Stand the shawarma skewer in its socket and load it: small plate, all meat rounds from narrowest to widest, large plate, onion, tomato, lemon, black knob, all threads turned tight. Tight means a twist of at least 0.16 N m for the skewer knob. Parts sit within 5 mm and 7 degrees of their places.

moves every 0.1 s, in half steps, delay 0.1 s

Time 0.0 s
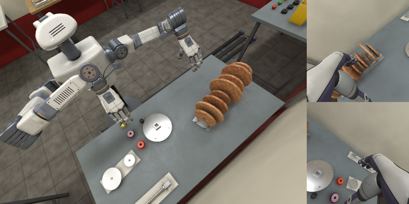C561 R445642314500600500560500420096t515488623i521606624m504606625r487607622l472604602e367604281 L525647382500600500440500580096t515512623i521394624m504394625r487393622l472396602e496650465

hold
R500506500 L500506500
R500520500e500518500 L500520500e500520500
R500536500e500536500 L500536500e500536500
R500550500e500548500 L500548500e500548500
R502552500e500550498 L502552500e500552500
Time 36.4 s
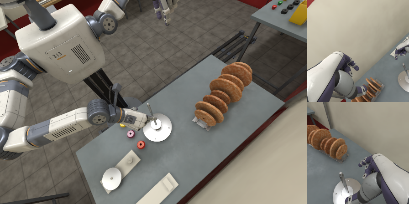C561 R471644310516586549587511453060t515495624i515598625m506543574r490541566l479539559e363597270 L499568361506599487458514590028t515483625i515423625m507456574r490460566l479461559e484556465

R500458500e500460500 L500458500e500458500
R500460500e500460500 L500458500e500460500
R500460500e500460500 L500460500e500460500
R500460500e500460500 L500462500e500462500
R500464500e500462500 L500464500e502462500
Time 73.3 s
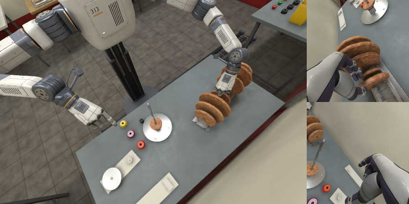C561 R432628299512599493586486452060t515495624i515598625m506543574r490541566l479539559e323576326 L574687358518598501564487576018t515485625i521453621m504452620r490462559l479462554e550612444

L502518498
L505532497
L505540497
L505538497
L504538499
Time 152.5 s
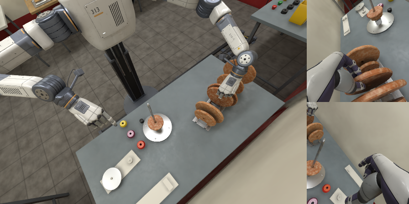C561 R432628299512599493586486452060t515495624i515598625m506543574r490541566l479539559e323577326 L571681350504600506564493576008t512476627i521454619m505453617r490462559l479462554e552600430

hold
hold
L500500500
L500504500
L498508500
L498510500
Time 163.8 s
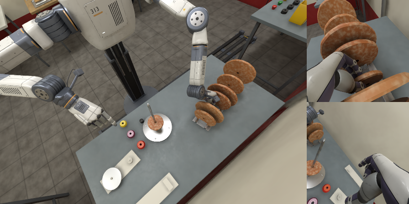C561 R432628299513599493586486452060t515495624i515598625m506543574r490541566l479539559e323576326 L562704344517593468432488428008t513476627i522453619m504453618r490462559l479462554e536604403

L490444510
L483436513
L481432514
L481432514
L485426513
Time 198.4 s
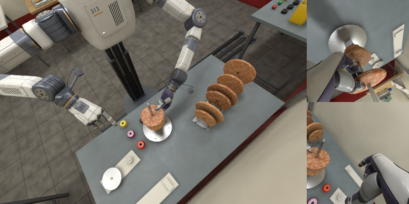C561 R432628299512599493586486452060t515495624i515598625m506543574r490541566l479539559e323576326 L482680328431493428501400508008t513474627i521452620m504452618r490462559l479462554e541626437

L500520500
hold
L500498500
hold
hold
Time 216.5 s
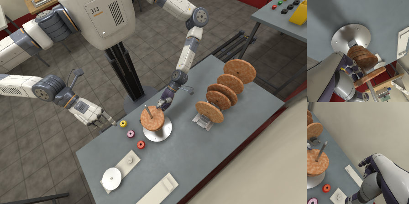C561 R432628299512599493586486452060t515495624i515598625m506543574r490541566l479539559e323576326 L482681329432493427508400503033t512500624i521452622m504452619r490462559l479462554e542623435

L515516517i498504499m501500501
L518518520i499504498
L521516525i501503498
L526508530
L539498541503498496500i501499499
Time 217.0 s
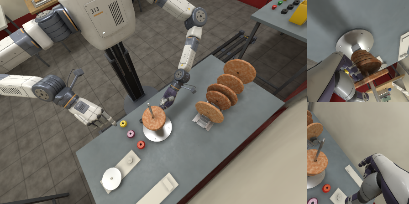C561 R432628299513599493586486452060t515495624i515598625m506543574r490541566l479539559e323576326 L487685334432493427508400503031t512500624i519455620m505452620r490462559l479462554e541626440

L556488555507498493500t501498500i502497500
L578480567513498486500t502493501i501497502e547426549
L595476573521496478500t502490501e554400544
L606476571526494471500t501490500
L608478569529494469500t501493500
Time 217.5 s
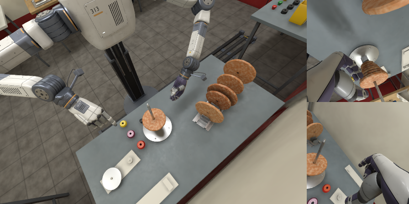C561 R432628299512599493586486452060t515495624i515598625m506543574r490541566l479539559e323576326 L506681350435510425495401491025t514492625i521453621m505452620r490462559l479462554e551612451

L611480568529494467500t501496500
L611480566529494467500t501497500
L615480565531494468500t500498500
L616482563531494470500
L616482561530496472500
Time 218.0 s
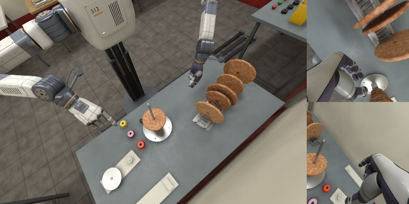C561 R432628299513599493586486452060t515495624i515598625m506543574r490541566l479539559e323576326 L535678367447546429469411466018t515486624i521453621m505452620r490462559l479462554e556593463

L616480561530496472500e502462521
L614480560531496470500
L612480560528496471500
L614482562528496471500
L614482560528496471500
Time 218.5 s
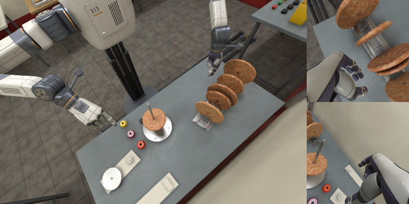C561 R432628299513599493586486452060t515495624i515598625m506543574r490541566l479539559e323576326 L565674383465574443451433444018t515486625i521453621m505452620r490462559l479462554e557584469

L612482560530498474500
L612482560530498474500e504484491
Re500502500 L610486562528500475500
L612486560528500475500
L610490562528500475500
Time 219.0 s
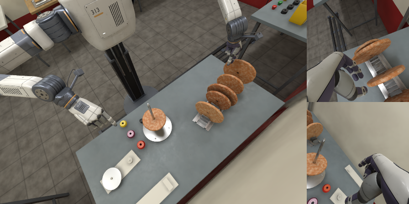C561 R432628299513599493586486452060t515495624i515598625m506543574r490541566l479539559e323577326 L595670400485592463439462430018t515486625i521453621m505452620r490462559l479462554e557581469

L608500561528502473500
L592510550523502478500
L565524532513502486500
L538526516506500491500
L515516507
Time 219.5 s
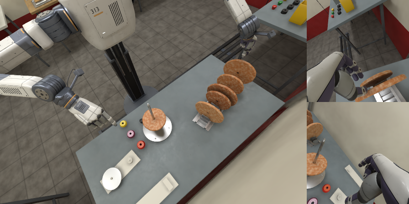C561 R432628299512599493586486452060t515495624i515598625m506543574r490541566l479539559e323576326 L618672413500598480434485426018t515486625i521453621m505452620r490462559l479462554e558582464

hold
L500500500500500500500
hold
hold
hold
hold
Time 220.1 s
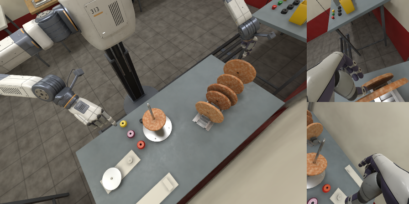C561 R432628299512599493586486452060t515495624i515598625m506543574r490541566l479539559e323576326 L620673413502598481434487426018t515486625i521453621m505452620r490462559l479462554e558583462

L498500500
L498502500
hold
hold
hold
L502522498
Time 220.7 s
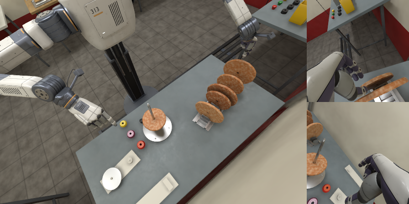C561 R432628299512599493586486452060t515495624i515598625m506543574r490541566l479539559e323576326 L619674413502598481434487426018t515486625i521453621m505452620r490462559l479462554e558583462

L505546497
L507562495
L507564493
L505556495
L505544497
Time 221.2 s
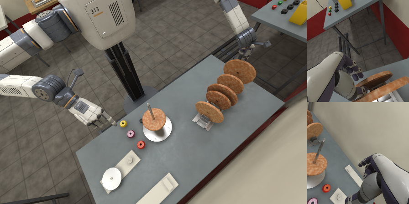C561 R432628299512599493586486452060t515495624i515598625m506543574r490541566l479539559e323576326 L621686412502598481434487426018t515485624i521453621m505452620r490462559l479462554e557589456

L504538499
L503534496
L503522496
hold
L500500500
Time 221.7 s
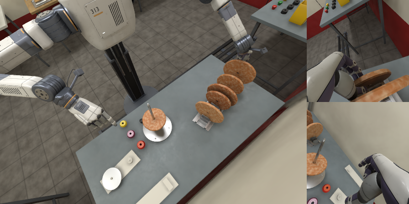C561 R432628299512599493586486452060t515495624i515598625m506543574r490541566l479539559e323576326 L622694412502598481434487426018t515485625i521453621m505452620r490462559l479462554e556595450

hold
hold
hold
Lt500487500i499505496m500507493
Lt499479500i499507495m501510491
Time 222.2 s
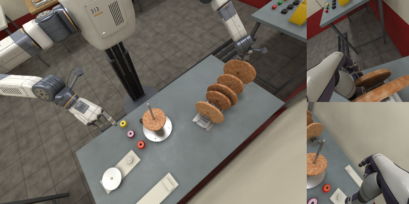C561 R432628299512599493586486452060t515495624i515598625m506543574r490541566l479539559e323576326 L622694412502598481434487426018t515485625i521453621m505452620r490462559l479462554e556596450

Lt499480500i499507494m500509491
Lt497481500i499510493m499512488
Lt497477498i499512491m503513488
Lt496470495m503513488
Lt499459489
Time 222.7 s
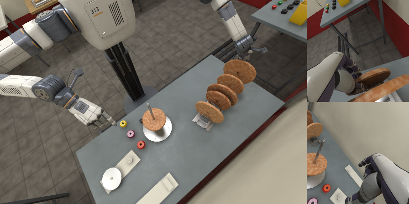C561 R432628299512599493586486452060t515495624i515598625m506543574r490541566l479539559e323576326 L622694412502598481434487426010t512480628i521456618m505455616r490462559l479462554e556595450

Lt500458488m503513488
Lt500458487m503514487
hold
hold
hold
L498482502
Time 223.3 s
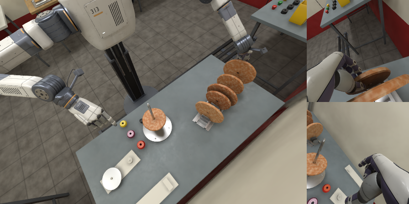C561 R432628299512599493586486452060t515495624i515598625m506543574r490541566l479539559e323577326 L622694412502598481434487426008t511476627i521454619m504452616r490462559l479462554e556595450

L495460503
L495436503
L493428505
L493420507
L493414507
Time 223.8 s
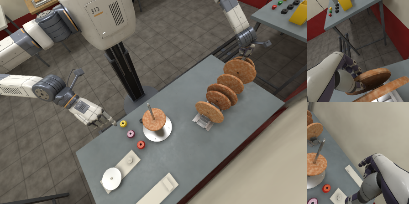C561 R432628299512599493586486452060t515495624i515598625m506543574r490541566l479539559e323577326 L620682413502598481434487426008t511476627i521453619m504452616r490462559l479462554e557589457

L495396505
L497376504
Re500500498 L498362502e493448542
L493362496500500502500
L465390472491502512500
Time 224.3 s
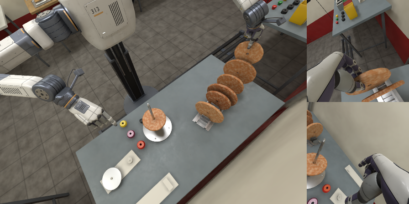C561 R433628299512599493586486452060t515495624i515598625m506543574r490541566l479539559e323577326 L619652414502598481434487426008t511476627i521453619m504452616r490462559l479462554e557577469

L435430450481502523500
L409462428474504529500
L399480424473502531500
L391488422473504531500
L388490422471504533500e501496496
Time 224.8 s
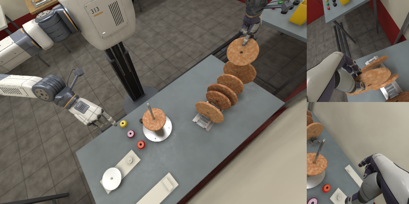C561 R432628299512599493586486452060t515495624i515598625m506543574r490541566l479539559e323577326 L599638398482591464438461432008t511476627i521453619m504452616r490462559l479462554e556572473

L387494424471504533500
L385494423469504532500
L386496427469504532500
L382498427468504534500
L382498429468504534500
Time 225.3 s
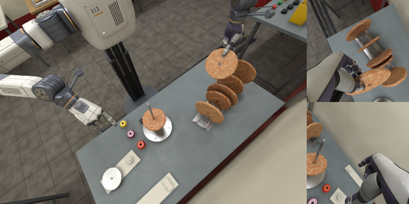C561 R432628299512599493586486452060t515495624i515598625m506543574r490541566l479539559e323576326 L568635379457571444451430448008t511476627i521453619m504452616r490462559l479462554e556573473

L380500428468504534500e502510488
L380500430466504534500e503512484
L379502432466504534500e506516483
L377504434466504536500
L379504434466502534500
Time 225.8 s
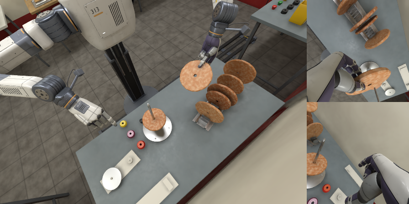C561 R432628299512599493586486452060t515495624i515598625m506543574r490541566l479539559e323577326 L537634360438538431473408472008t511476627i521453619m504452616r490462559l479462554e557576469

L375506433466502534500
L375510433467502532500
L375512433467502532500
L377516432470500528500e496556430
L382522431475500521500e492546411
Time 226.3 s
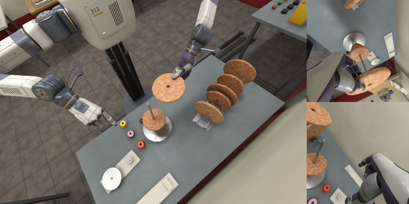C561 R432628299512599493586486452060t515495624i515598625m506543574r490541566l479539559e323577326 L505634344431500427500400500008t511476627i521453619m504452616r490462559l479462554e558587458

L391528433485500515500
L418528444492498509500
L445524458
L472514476
hold
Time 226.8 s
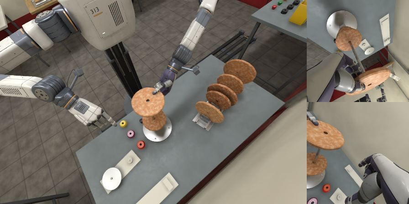C561 R432628299512599493586486452060t515495624i515598625m506543574r490541566l479539559e323577326 L483640330432487428509401510008t511476627i521453619m504452616r490462559l479462554e555593436

hold
hold
hold
L500498500500500498500
L500498500501500496500
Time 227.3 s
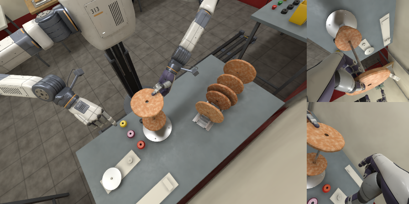C561 R432628299512599493586486452060t515495624i515598625m506543574r490541566l479539559e323577326 L483640329432487428509401509008t511476627i521453619m504452616r490462559l479462554e554593434

L500498500504500493500
L500498502504500491500
L500498502
L500504502501500496500
L500510502
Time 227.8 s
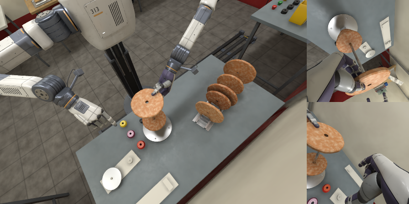C561 R432628299512599493586486452060t515495624i515598625m506543574r490541566l479539559e323577326 L483640330432493427503400507008t511476627i521453619m504452616r490462559l479462554e555585430

L500510500
L500512500
L498510500
L498510500
L500510500
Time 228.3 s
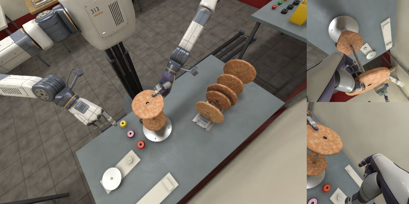C561 R432628299512599493586486452060t515495624i515598625m506543574r490541566l479539559e323577326 L483643330432494427502400507008t511476627i521453619m504452616r490462559l479462554e554586430

L500512500
L500512500
L500510502
hold
hold
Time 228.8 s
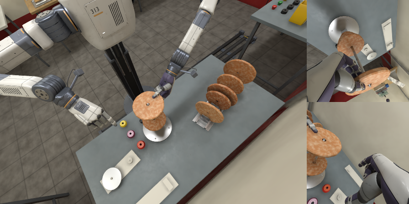C561 R432628299512599493586486452060t515495624i515598625m506543574r490541566l479539559e323577326 L483646330432494427502400507008t511476627i521453619m504452616r490462559l479462554e554588429

hold
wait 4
L498522502
L498550502
L500580502
L502596500
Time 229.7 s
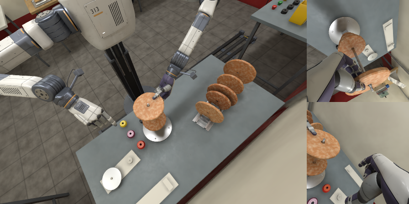C561 R432628299513599493586486452060t515495624i515598625m506543574r490541566l479539559e323577326 L483651330431494427502400507008t511476627i521453619m504452616r490462559l479462554e553592429

L502600500
L500590500
L500570502
L500546502
L500522500
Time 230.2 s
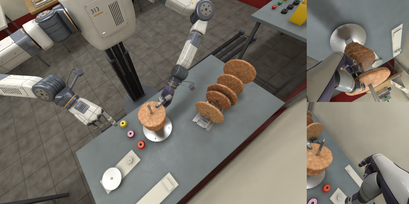C561 R432628299512599493586486452060t515495624i515598625m506543574r490541566l479539559e323577326 L483674330431494428502400507008t511476627i521453619m504452616r490462559l479462554e546616434

hold
hold
hold
Lt502506500i499501502m500498503
L500498500t505523498i499505500m499496505
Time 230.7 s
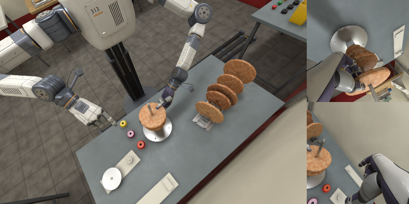C561 R432628299512599493586486452060t515495624i515598625m506543574r490541566l479539559e323577326 L483677330432494427502400507008t511476627i521453619m504452616r490462559l479462554e545618434

Lt509523497i498507499m499494506
Lt510520496i498505499
Lt500509498m500501499
Lt494504499i501498501m500503497
Lt492501500i501495501
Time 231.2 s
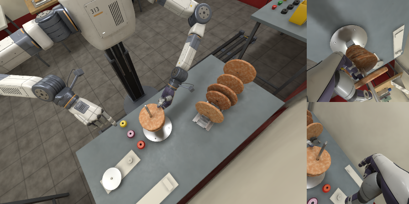C561 R432628299512599493586486452060t515495624i515598625m506543574r490541566l479539559e323577326 L483677330432493427502400507034t521501624i519456621m503447621r490462559l479462554e545619434

Lt495500500i502492501m500502498
Lt498499500i503492501
Li503494500
Li501501500m501501499
Li499505499
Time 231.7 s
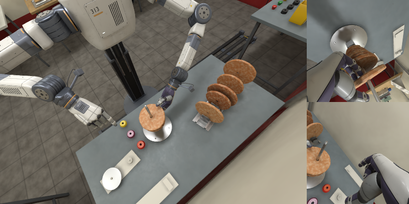C561 R432628299512599493586486452060t515495624i515598625m506543574r490541566l479539559e323577326 L483677330432493427502400507037t513501624i522447622m503450618r490462559l479462554e545619435

Li498506499m502502498
L500500500i498506499
L503506505i498509498
L510512512i499511496m499501500
L516518520i500510495m499499501
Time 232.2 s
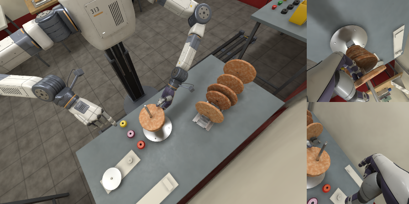C561 R432628299512599493586486452060t515495624i515598625m506543574r490541566l479539559e323577326 L483678330432493427502400507034t513501624i520452622m505452617r490462559l479462554e545619435

L520520521i501505496m499499501
L523516525i501497500
L528506530i502492502
L541496541507494507500t501497500i502489504m500500501
L554488554515484517500t501491501i500495503m500500502
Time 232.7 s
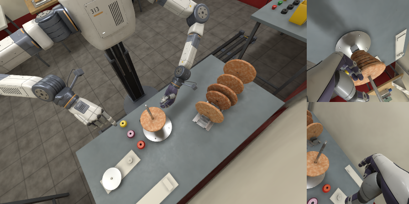C561 R432628299513599493586486452060t515495624i515598625m506543574r490541566l479539559e323577326 L489681336432493427502400507032t513501624i521457619m504451617r490462559l479462554e544623443

L564482554523474529500t501489500i499499501
L568482545527468536500t501490500i499502500
L571484531531464539500t501493500
L571486521533462539500t501496500
L569486512533462537500
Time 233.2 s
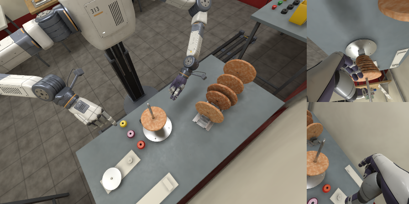C561 R432628299513599493586486452060t515495624i515598625m506543574r490541566l479539559e323577326 L506678347452495412527404490022t514488624i521452621m504451619r490462559l479462554e549616458

L565488509535462536500e520454504
L564488507536462534500t500499500
L565486503538460534500
L561488502538460534500
L560486498538460532500
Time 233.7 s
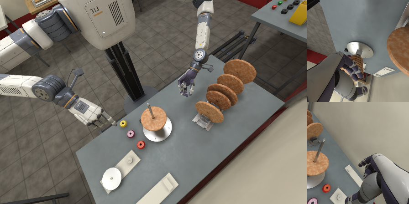C561 R432628299512599493586486452060t515495624i515598625m506543574r490541566l479539559e323576326 L524675349483515403561424478019t515486624i521452621m504451619r490462559l479462554e553605460

L558488498539458530500
L556486497539458530500
L554488497537458530500
L554488495537458528500
L552488494539456529500
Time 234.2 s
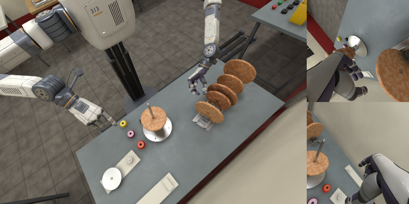C561 R432628299512599493586486452060t515495624i515598625m506543574r490541566l479539559e323576326 L540673349510547412586452484019t515486624i521452621m504451619r490462559l479462554e557594455

L550488494539456527500
L548490494537456526500
L548490494537454526500
L546492495537452526500
L544492495536452524500e496470452
